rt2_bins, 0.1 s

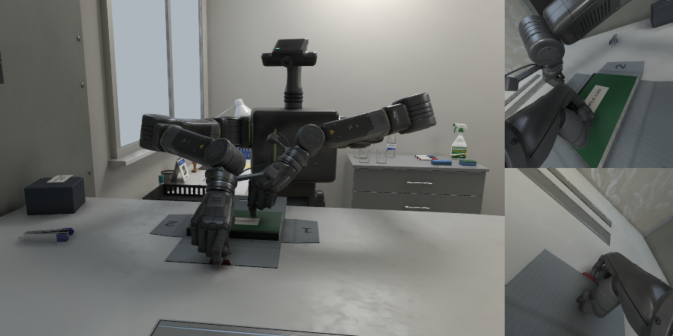R 646 -224 0, 10 -2 -99, 98 -16 11, 16, tips 17 26 106, 17 70 108, 6 44 74, -10 40 66, -22 39 59. L 443 -149 32, -4 -25 -97, -68 72 -16, 0, tips 21 -44 80, 17 -49 125, 6 -43 74, -10 -40 67, -22 -38 60. Camera 1375 -188 346, -98 3 -21, 3 100 0

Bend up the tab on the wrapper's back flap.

0 127 128 128 127 124 128 213 128 128 128 128 127 127 128 128 128 128 128 128 128 128 128 128 128 128 128 128 128 255 128 128 128 128 128 128 128 128 128 128 128 128 128 128 128
